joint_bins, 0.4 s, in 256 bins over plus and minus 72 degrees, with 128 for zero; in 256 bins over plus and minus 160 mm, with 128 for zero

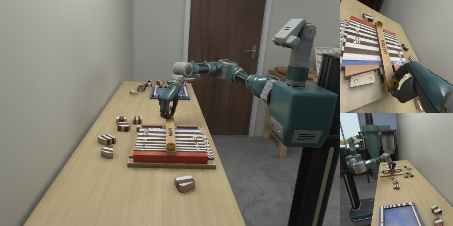R joints 107 63 -98 107 104 -58 -8, 527 -167 903, 0 0 -100, 64 77 0, 22, tips 12 27 124, 24 65 125, 6 64 125, -10 43 56, -22 42 51. Torso joints 521. Base. Camera 554 1049 1316, -2 -95 -32, -100 1 3

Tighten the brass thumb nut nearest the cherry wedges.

132 129 125 136 109 128 163 0 128 128 128 128 128 128 128 128 128 128 128 128 128 128 128 128 128 128 128
